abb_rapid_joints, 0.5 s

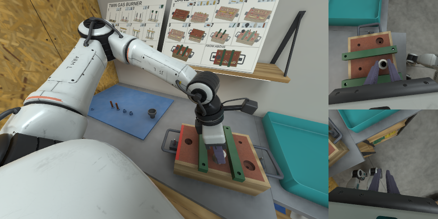R joints 124 72 -99 125 -67 103 -110, 330 -300 198, 0 1 -100, -26 -97 -1, 20. L joints 122 41 -117 124 -80 50 18, 409 66 126, 20 -36 -91, -87 -50 0, 30. Torso joints 296. Base. Head 45 38. Camera 132 61 478, 56 55 -61, 70 -71 0
T_ROB_R: MoveAbsJ [124.1,71.6,-99.0,125.0,-67.4,102.6,-109.9], vmax, fine, tool0;
T_ROB_R: g_MoveTo 19.9;
T_ROB_L: MoveAbsJ [121.9,41.2,-117.0,124.0,-79.9,50.2,18.1], vmax, fine, tool0;
T_ROB_L: g_MoveTo 30.3;
Set_torso [295.6];
Set_base [0.0,0.0,0.0];
Set_head [44.6,37.8];

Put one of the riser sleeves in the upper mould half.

T_ROB_L: MoveAbsJ [121.7,41.1,-117.3,124.1,-80.5,49.9,18.4], vmax, fine, tool0;
T_ROB_L: g_MoveTo 41.3;
